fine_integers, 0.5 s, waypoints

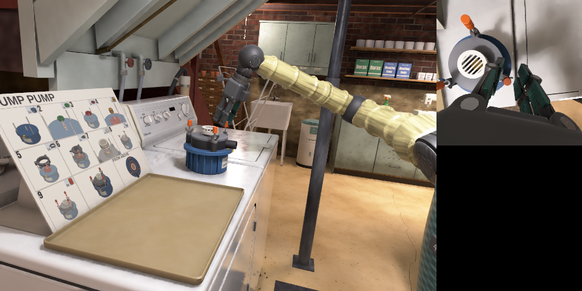R 618 -612 177, 34 -19 -92, -49 -87 0, 31. Camera 539 472 342, 8 -97 -24, -99 -10 7
61812,-61216,17695,28852,-7540,5847,3099

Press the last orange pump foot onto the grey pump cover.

60783,-60593,22556,28859,-7544,5831,7102
